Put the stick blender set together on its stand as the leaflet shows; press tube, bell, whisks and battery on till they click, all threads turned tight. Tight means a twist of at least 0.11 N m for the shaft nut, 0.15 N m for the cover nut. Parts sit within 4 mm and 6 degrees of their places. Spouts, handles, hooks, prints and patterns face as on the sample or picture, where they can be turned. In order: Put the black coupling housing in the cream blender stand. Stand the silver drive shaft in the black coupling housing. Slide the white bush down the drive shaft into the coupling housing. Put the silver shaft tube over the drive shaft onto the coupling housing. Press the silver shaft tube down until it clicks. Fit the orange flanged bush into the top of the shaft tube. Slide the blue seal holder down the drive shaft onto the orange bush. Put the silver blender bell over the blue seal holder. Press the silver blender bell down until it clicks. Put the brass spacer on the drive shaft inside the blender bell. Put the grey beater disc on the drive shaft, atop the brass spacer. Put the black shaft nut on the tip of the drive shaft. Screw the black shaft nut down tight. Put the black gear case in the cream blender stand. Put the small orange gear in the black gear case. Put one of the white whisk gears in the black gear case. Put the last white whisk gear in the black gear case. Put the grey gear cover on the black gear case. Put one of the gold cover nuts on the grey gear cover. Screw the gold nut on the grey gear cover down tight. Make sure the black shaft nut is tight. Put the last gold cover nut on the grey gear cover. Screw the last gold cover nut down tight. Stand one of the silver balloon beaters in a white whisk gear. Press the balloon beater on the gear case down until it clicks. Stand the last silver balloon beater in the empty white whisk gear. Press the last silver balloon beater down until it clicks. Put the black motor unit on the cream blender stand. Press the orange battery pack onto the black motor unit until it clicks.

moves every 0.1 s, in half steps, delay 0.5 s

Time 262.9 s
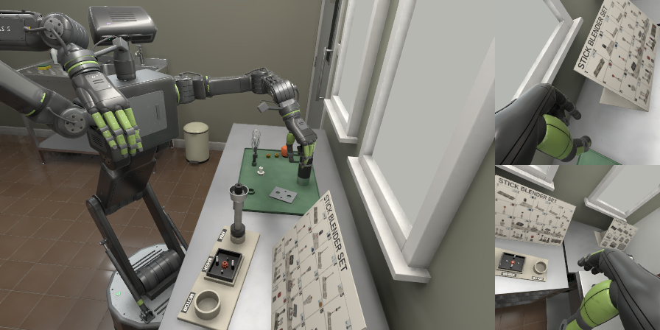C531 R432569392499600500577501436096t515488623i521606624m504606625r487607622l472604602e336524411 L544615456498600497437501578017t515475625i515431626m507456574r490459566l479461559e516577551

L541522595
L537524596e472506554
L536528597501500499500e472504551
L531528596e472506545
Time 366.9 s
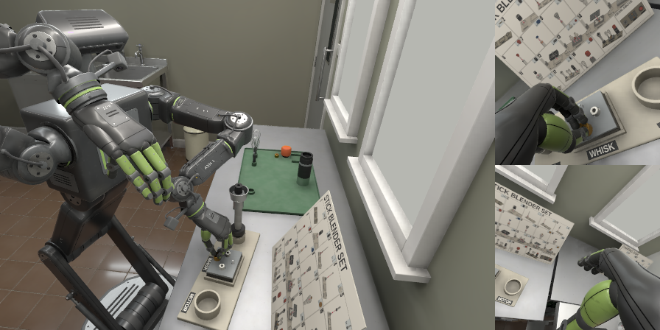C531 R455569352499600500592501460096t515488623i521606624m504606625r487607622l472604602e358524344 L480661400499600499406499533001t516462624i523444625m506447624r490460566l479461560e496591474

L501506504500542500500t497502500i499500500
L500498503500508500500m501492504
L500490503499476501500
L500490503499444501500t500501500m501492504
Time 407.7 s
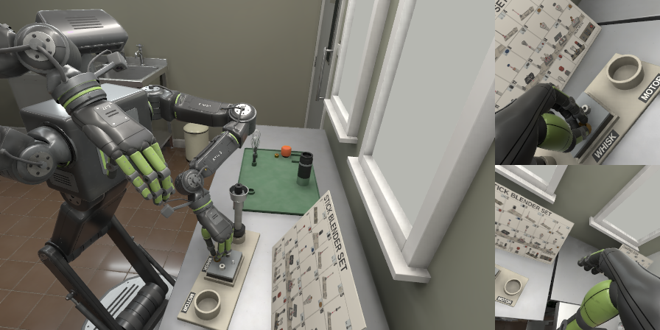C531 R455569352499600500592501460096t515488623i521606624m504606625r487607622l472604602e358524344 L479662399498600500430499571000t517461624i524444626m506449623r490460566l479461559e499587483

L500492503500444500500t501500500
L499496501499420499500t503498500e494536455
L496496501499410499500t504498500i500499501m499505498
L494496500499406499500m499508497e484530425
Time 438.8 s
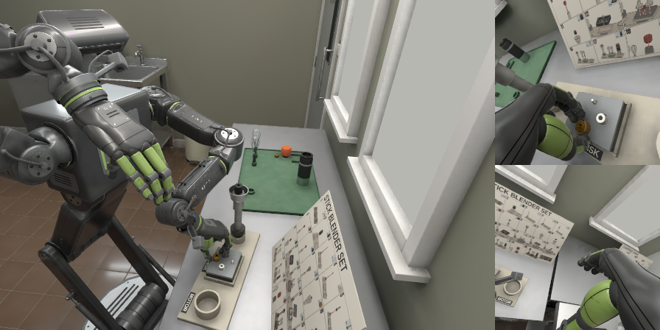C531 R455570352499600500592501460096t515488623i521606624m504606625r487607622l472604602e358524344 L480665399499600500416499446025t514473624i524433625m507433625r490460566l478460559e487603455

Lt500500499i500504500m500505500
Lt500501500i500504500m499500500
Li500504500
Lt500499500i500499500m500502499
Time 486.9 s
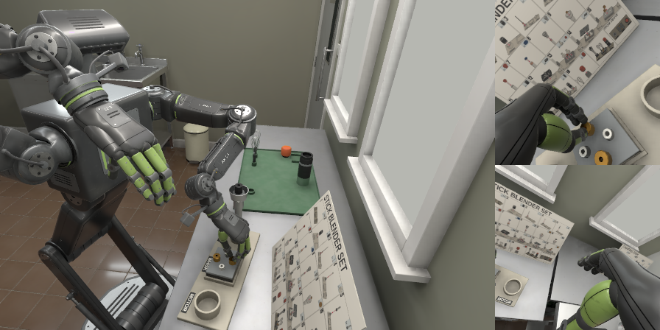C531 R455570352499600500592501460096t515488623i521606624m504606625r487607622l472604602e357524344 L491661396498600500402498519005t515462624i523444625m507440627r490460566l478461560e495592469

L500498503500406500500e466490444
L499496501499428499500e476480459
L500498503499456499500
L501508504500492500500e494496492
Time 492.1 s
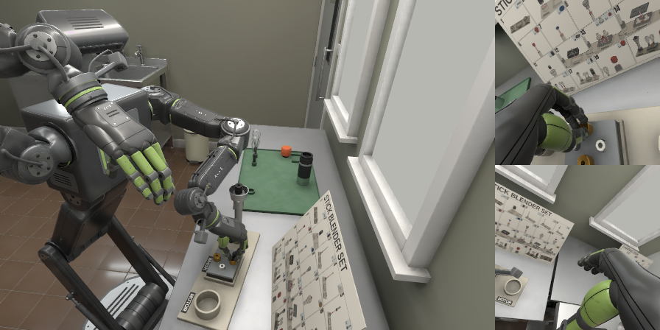C531 R455570352499600500592501460096t515488623i521606624m504606625r487607622l472604602e358524344 L492661396499600500400499502002t516462625i524445625m506447624r491460566l479461560e495594469

L497498506500510500500m501492504
L497490503500476500500t499501501
L499490501500442500500t501500501m500492504
L499494501499416499500m500497502e487518436
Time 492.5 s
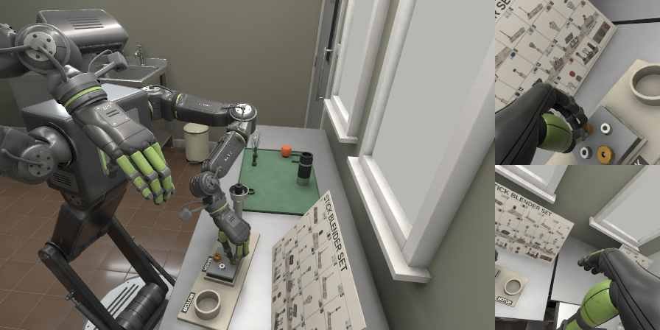C531 R455570352499600500592501460096t515488623i521606624m504606625r487607622l472604602e358524344 L491661396499600500426499567002t515462624i524444625m506447624r491460566l479461560e499588483

L497496500499402499500m499503498
L497496500500400497500m499505497e473524417
L497496503500400497500m500504498e469516418
L499498501500400497500m500502499
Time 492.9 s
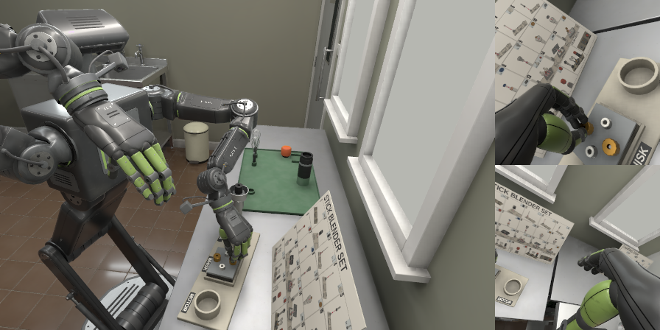C531 R455570352499600500592501460096t515488623i521606624m504606625r487607622l472604602e358524344 L491660396498600501424498565005t514463624i524444626m507440627r491460566l479461560e498589481

L499498501500402500500
L499498501500400500500
L500498503500402500500e462508439
L499498504500406500500e467480445
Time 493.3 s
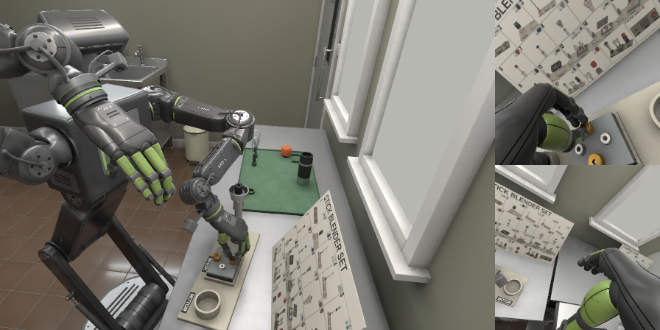C531 R455569352499600500592501460096t515488623i521606624m504606625r487607622l472604602e357524344 L491660396499600500400499498004t515462625i524444626m506442626r491460566l479461560e493594464

L500496503500428497500e476476462
L500500503500456497500
L500508503499492499500e494496489
L500516503499526501500e506498508
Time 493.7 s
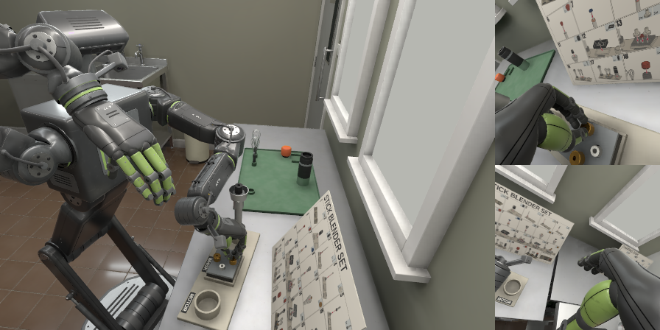C531 R455570352499600500592501460096t515488623i521606624m504606625r487607622l472604602e358524344 L491660396499600500429499430003t515462625i524444626m506444625r491460566l479461560e485600450

L501512504499562501500e518514527
L500510503500588500500e527520544
L499510504501600501500m500499502e533516555
L500510503501602501500i500501499m500498502e536492558
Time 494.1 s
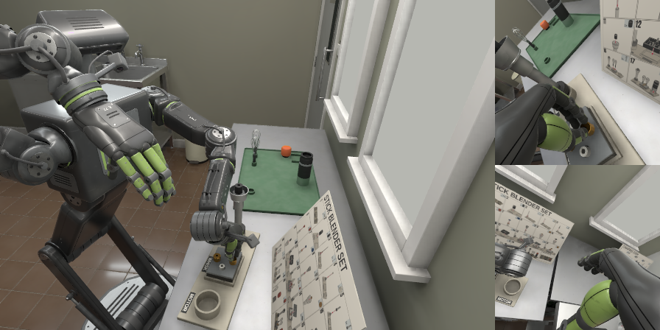C531 R455570352499600500592501460096t515488623i521606624m504606625r487607622l472604602e358524344 L492661396500600501467501406003t515462625i524444626m506444625r491460566l479461560e481597445

L500510503501602501500e536474558
L497510503501602501500m501497502e534482568
L499510504501604501500t499500500m501496503e534482579
L499510504500602500500e530476581
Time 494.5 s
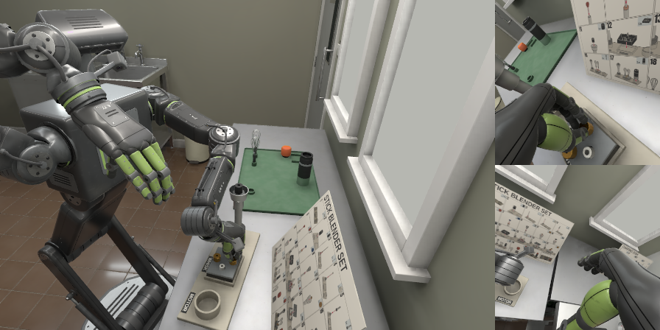C531 R455569352499600500592501460096t515488623i521606624m504606625r487607622l472604602e358524344 L492661396500600500426500433002t515462624i524444626m506445624r491460566l479461560e487598454

L499510504500602500500m501495503e524476581
L497510506501600501500m501494503e519480578
L497508506501576501500i500499500m501493503e512486559
L496508504500546500500m501493504e506492534
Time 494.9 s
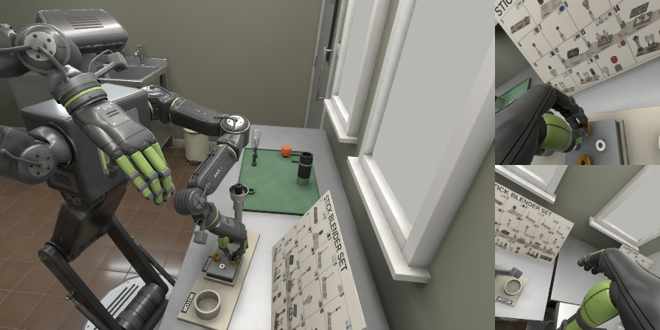C531 R455570352499600500592501460096t515488623i521606624m504606625r487607622l472604602e358524344 L492661396499600500400499501002t516462624i524444625m506446624r491460566l479461560e495592468

L497498503500514500500i500500501
L497488503500490500500m500492504
L497488503500488500500
Lm500498500
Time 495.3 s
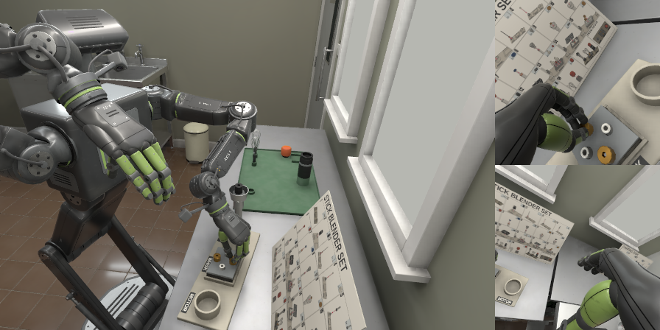C531 R455570352499600500592501460096t515488623i521606624m504606625r487607622l472604602e358524344 L491661396499600501426499567002t516462625i524444625m506447624r491460566l479461560e499587483

L497496503499500499500i500500499m500504498
hold
L500498503m500504498
L500498503500498500500
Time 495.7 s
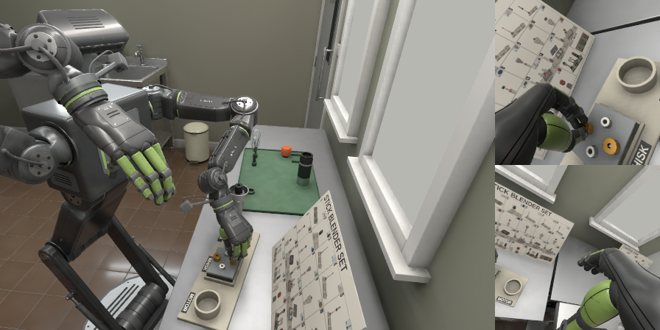C531 R455570352499600500592501460096t515488623i521606624m504606625r487607622l472604602e358524344 L491660396499600501430499571005t515462625i524444626m507440628r491460566l479461560e499586483

L501500501499484501500
L501502501499466501500
L499500501499440501500e491514455
L497498500500418500500
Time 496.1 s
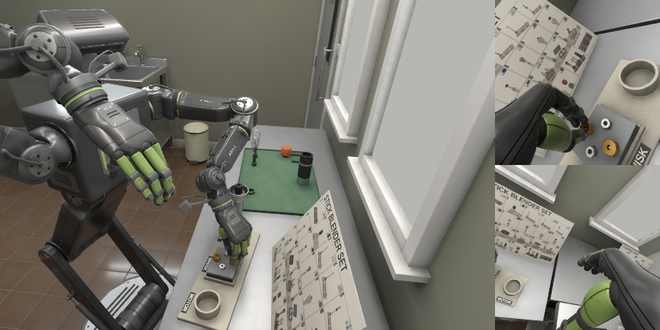C531 R455570352499600500592501460096t515488623i521606624m504606625r487607622l472604602e357524344 L491660396499600500430499571004t515462625i524444625m507443626r491460566l479461560e499586483

L497498500500406500500
L499498501500404500500e471528421
L499498501501406499500
L499498501501406499500
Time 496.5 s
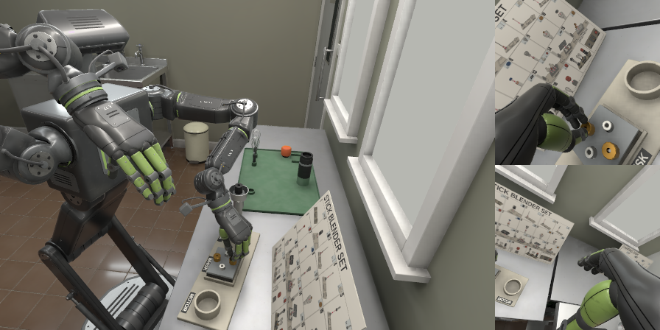C531 R455570352499600500592501460096t515488623i521606624m504606625r487607622l472604602e357524344 L492660397498600500418498557003t515462625i524444625m507444625r491460566l479461560e498588478

L500498503500404500500e463534438
L500498503500404500500
L500498503500406500500e464506442
L499500501500410500500e469482449
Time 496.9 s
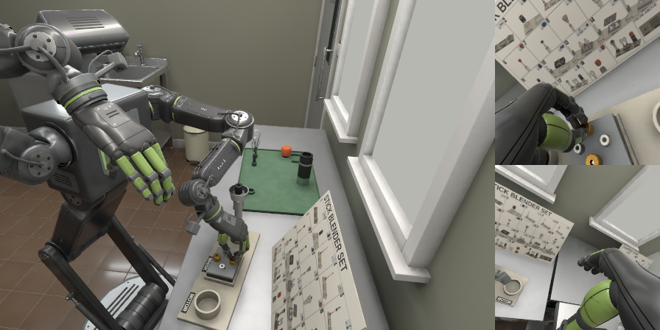C531 R455570352499600500592501460096t515488623i521606624m504606625r487607622l472604602e357524344 L492660396498600499400498490003t515462625i524444625m507444625r491460566l479461560e492594463

L500496503501432499500e476480462
L500498503500458500500
L500508503499492499500e494496489
L499516504500524500500
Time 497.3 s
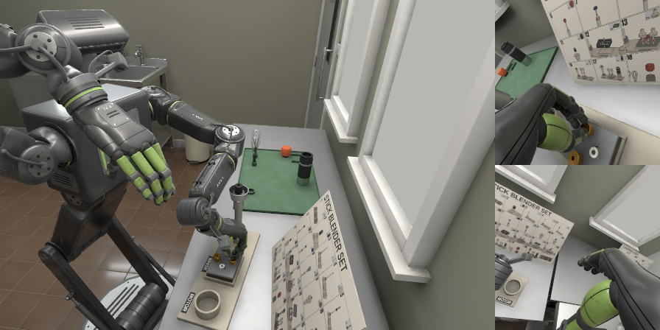C531 R455570352499600500592501460096t515488623i521606624m504606625r487607622l472604602e358524344 L492661396498600500432499427003t515462625i524444625m507444625r491460566l479461560e485600450

L499512504500556500500e516504521
L497512503499576501500e524516538
L499512504499586501500t499500500m500498502e528522548
L499510504500590500500m500497502e528516551
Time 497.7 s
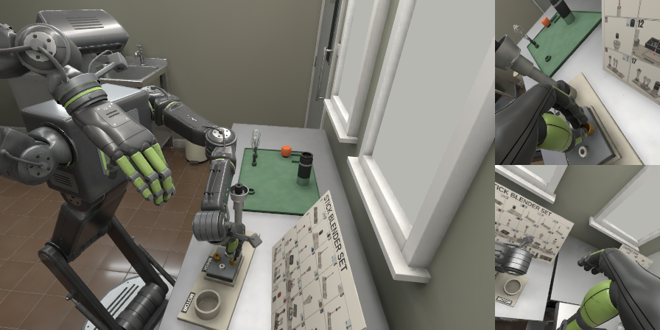C531 R455570352499600500592501460096t515488623i521606624m504606625r487607622l472604602e358524344 L492661396499600500469500405003t515462625i524444625m507444625r491460566l479461560e481597445

L499510504500590500500t498501500m500496503e530492549
L499510504501588501500e530476549
L499510504501588501500m500495503e530484561
L499510504500590500500t498501500e529488568
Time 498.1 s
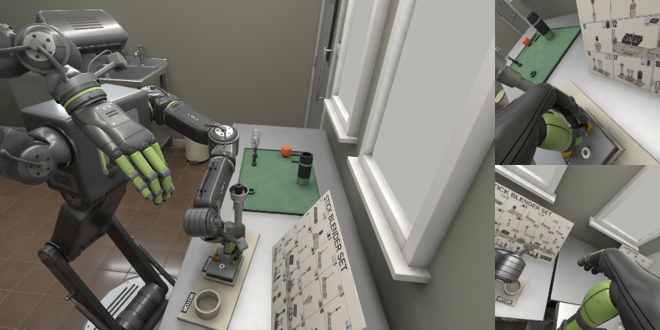C531 R454569352499600500592501460096t515488623i521606624m504606625r487607622l472604602e358524344 L492662396499600500432499426001t516461624i524444625m506446624r491460566l479461560e486598452

L497510506500588500500t497501500m500494504e526482568
L497510506500590500500m500493504e523478571
L497510506500590500500m501492504e519482572
L499510507500584500500e513484564
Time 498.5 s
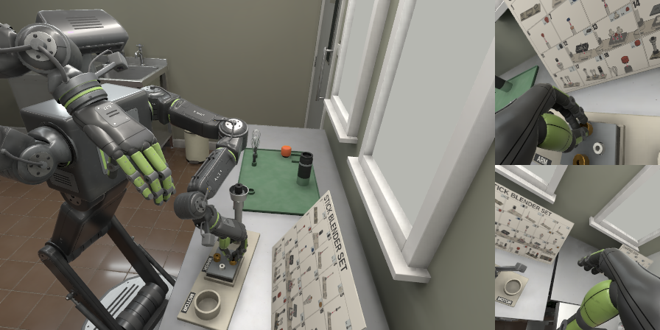C531 R455570352499600500592501460096t515488623i521606624m504606625r487607622l472604602e358524344 L492662396498600500401498483001t516462624i524444625m506447624r491460566l479461560e493594464

L499510507500566500500t497502501m501491505e509488551
L500508506500542500500m501491505e504494530
L499500504500510500500m501490505e501494507
L499492504500476500500
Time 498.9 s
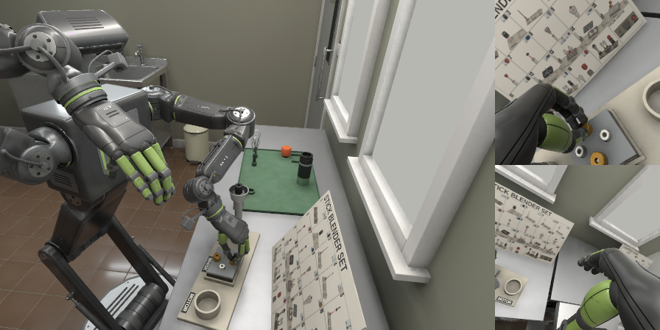C531 R455570352499600500592501460096t515488623i521606624m504606625r487607622l472604602e358524344 L491662396498600500411499546001t515462624i524444625m506447624r491460566l479461560e498589479

L500492503500440500500t500501500m501490505
L499496501500412500500t502499500e486526432
L497496500501400499500m500503498
L497496500501396499500m499507496e473526414
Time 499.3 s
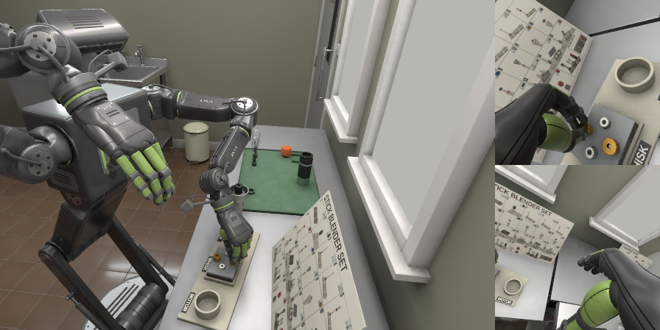C531 R455570352499600500592501460096t515488623i521606624m504606625r487607622l472604602e358525344 L491661396498600500436499577002t514462625i524444625m506446624r491460566l479461560e499586485

L497498503501398499500e470516419
L497496503500398497500m499504498
L499496501500398497500
L499500501500396500500m500501500
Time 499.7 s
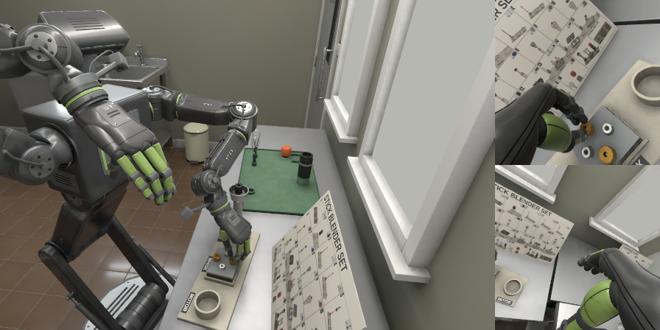C531 R455569352499600500592501460096t515488623i521606624m504606625r487607622l472604602e358524344 L492661396498600500407498537008t514463625i524444625m507436630r491460566l479461560e496591473

L500500503500398500500t500500499e460520441
L499498504500404500500e466492444
L500494503501426499500e474480463
L500498503500456500500
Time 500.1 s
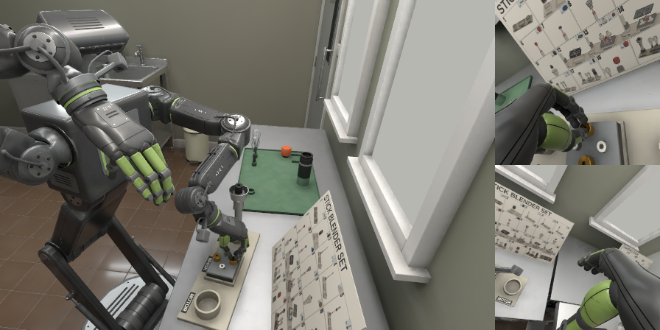C531 R455570352499600500592501460096t515488623i521606624m504606625r487607622l472604602e357524344 L492660396499600499408499461004t515462625i524444625m506444625r491460566l479461560e489597457

L500508503500492500500e493498490
L500516503500524500500
L500512503499556499500e516506521
L499510501499578501500e524516538
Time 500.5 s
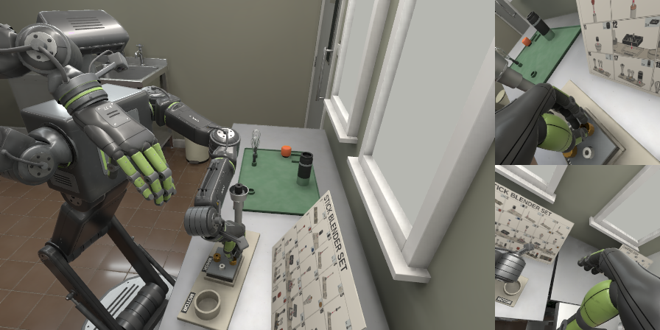C531 R455570352499600500592501460096t515488623i521606624m504606625r487607622l472604602e358524344 L492660396499600500458499409003t515462624i524444625m506444626r491460566l479461560e482597446

L499510501499586501500m501497502e528518548
L499510501499588501500e530510552
L499510501500588500500t499500501m501496503e531486551
L497510503500590500500t498501501m501495503e531472551
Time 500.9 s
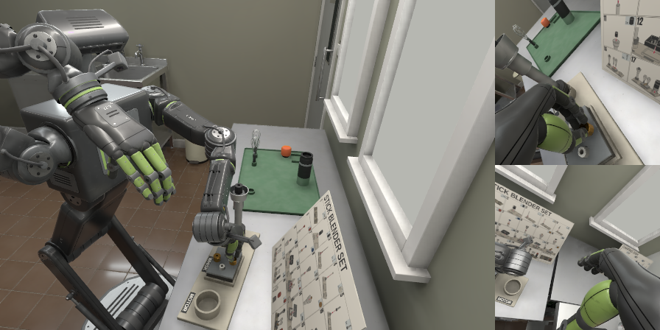C531 R455569352499600500592501460096t515488623i521606624m504606625r487607622l472604602e358524344 L492662396499600501457500410003t515463624i524444625m506446624r491460566l479461560e483597447

L497510503500590500500e530486561
L499510504500588500500i500501501m500494504e529488568
L499510504500590500500m500493504
L499510504501590501500t498502501
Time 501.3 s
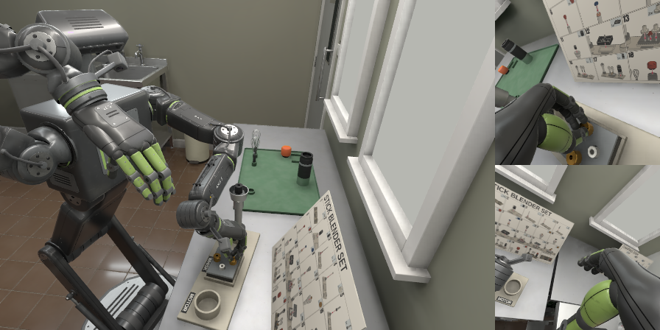C531 R455569352499600500592501460096t515488623i521606624m504606625r487607622l472604602e358524344 L492662396499600500412499452001t516462624i524444625m506447623r491460566l479461560e490597458

L497510506501590501500i500500499m501492504e519484572
L499510507500586500500m501491504e514478565
L499510507500566500500t498503500m501491504
L499508507500542500500m501490504
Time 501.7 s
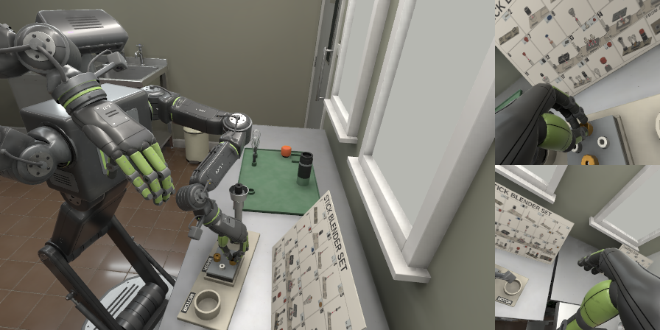C531 R455570352499600500592501460096t515488623i521606624m504606625r487607622l472604602e358524344 L492662396499600500401499515000t516461624i524444626m506447624r491460566l479461560e496592471

L500500506499512501500m501490504
L499490504500490500500m501490505
L499490504500488500500t500501500
L497494503t501499500m500496502
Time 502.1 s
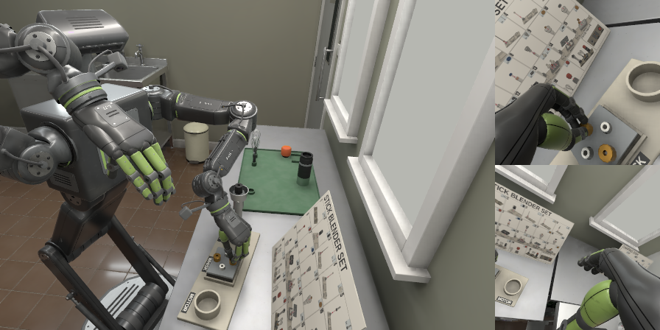C531 R455570352499600500592501460096t515488623i521606624m504606625r487607622l472604602e358525344 L491662396498600500429499570000t515461625i524445625m506447624r491460566l479461560e499587483

L497496503m499505498
Lt501499500m499507497
L499496501499498499500
L499498501499486499500m500503498
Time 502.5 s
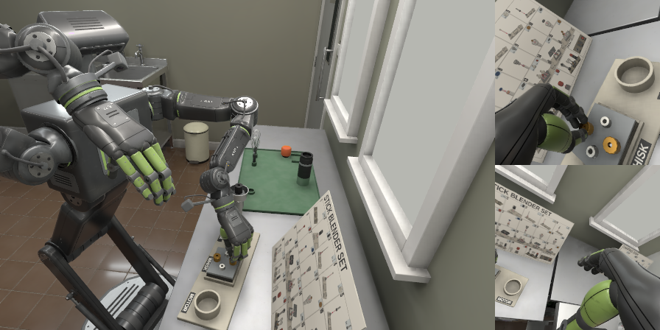C531 R455570352499600500592501460096t515488623i521606624m504606625r487607622l472604602e358525344 L491661397498600500433498574007t513464625i524444625m507438628r491460566l479461560e499586484

L497498500500468497500
L497498500501442499500e491514452
L499498501500420500500
L499498501499412499500e480520427
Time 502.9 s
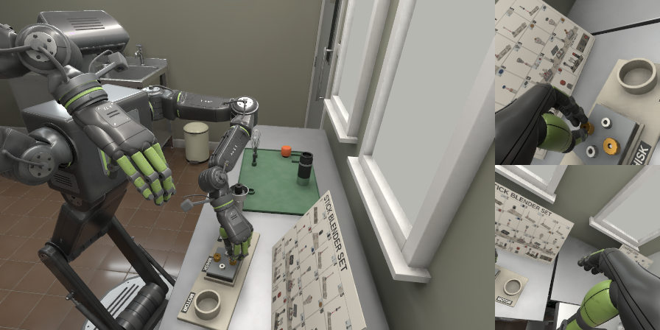C531 R455570352499600500592501460096t515488623i521606624m504606625r487607622l472604602e357525344 L491660397498600500432499573004t514463625i524444625m506442626r491460566l479461560e499586485

L499500501499410499500
L499498501500408500500
L499498501500408500500e467530434
L499498501500410500500e466516435
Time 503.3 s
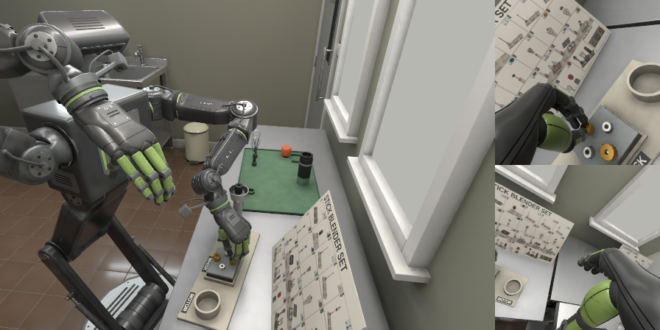C531 R455569352499600500592501460096t515488623i521606624m504606625r487607622l472604602e357524344 L491660396499600500412499547003t515463625i524444625m506444625r491460566l479461560e497590476

L500498503500410500500
L500500503500410500500e464522448
L500498503500414500500e467504448
L499496501500434500500e476490462
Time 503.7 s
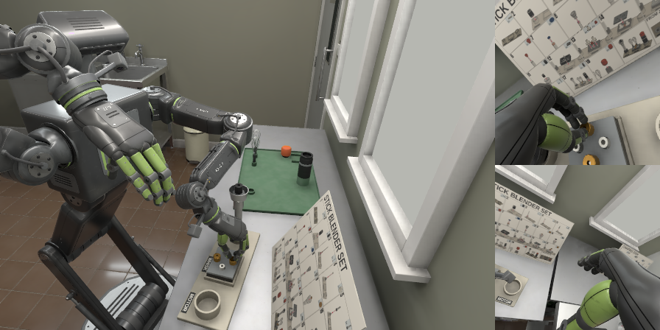C531 R455570352499600500592501460096t515488623i521606624m504606625r487607622l472604602e357524344 L491660396499600499402499481003t515463625i524444625m506444625r491460566l479461560e491596461

L500498503499460499500
L500508503499492499500e496496493
L500518503500524500500
L499512504500558500500e517504525
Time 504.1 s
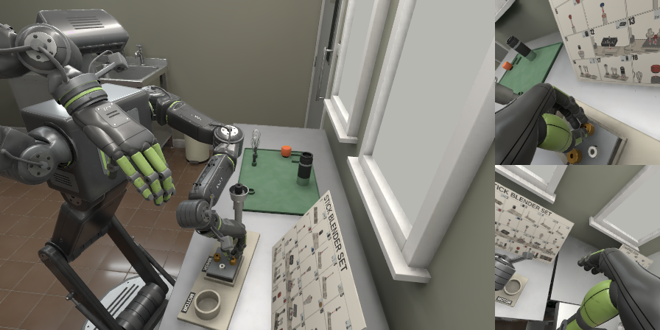C531 R455570352499600500592501460096t515488623i521606624m504606625r487607622l472604602e358524344 L492660396499600500436499423003t515463625i524444625m506444625r491460566l479461560e484599449

L497508503500584500500m500499502e526516542
L500508503501596501500e531508554
L500508503501598501500i500500501m500497503e534488556
L497508503500596500500e534476559
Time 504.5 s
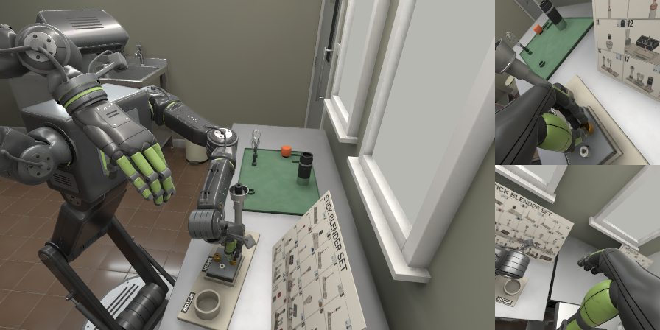C531 R455570352499600500592501460096t515488623i521606624m504606625r487607622l472604602e358524345 L492662396500600500454500411003t515463625i524444625m506445624r491460566l479461560e483597447

L497508503500598500500t499499500m501495503e534482571
L497508503501598501500e531484576
L497510503501598501500m501494503e527482578
L497510503500598500500m501493503e521480575
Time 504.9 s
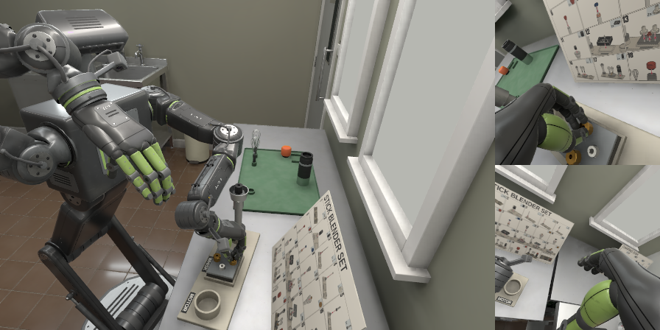C531 R455569352499600500592501460096t515488623i521606624m504606625r487607622l472604602e358524344 L492662396500600500411500454002t516463625i524444625m506447624r491460566l479461560e490597458

L499508504500594500500i500499500e517478573
L499508504500574500500t499499500m501492504e510482552
L499506504500544500500t499499500
L497498503500510500500t499499499m500492504
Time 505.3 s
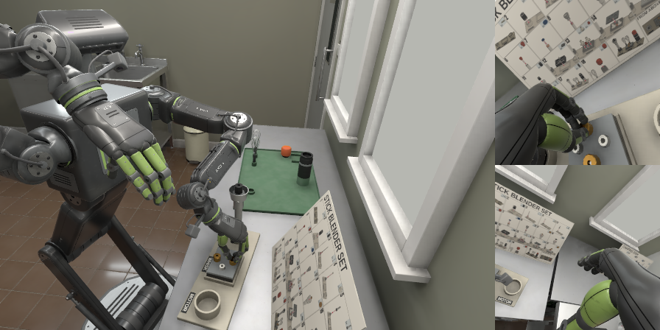C531 R455570352499600500592501460096t515488623i521606624m504606625r487607622l472604602e358524344 L491662396499600500403499523002t516462625i524445626m506447624r491460566l479461560e496591473

L497490503500476500500t499500499m500492504
L499490501500442500500m500492503
L499494501500418500500m500498501e487518436
L497496500499408499500t501501501m500504498
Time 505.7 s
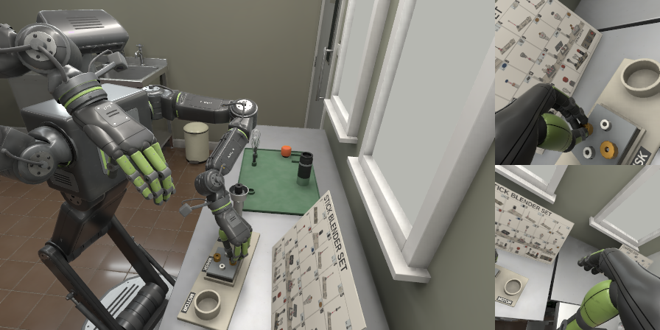C531 R455570352499600500592501460096t515488623i521606624m504606625r487607622l472604602e358524344 L491662396499600500432500573002t515462625i524444626m506446624r491460566l479461560e499587484

L497496500499406499500m500506498e476528425
L497498503500406500500m500504498e471518424
L499498501500406500500m500502499
L499496501500406500500
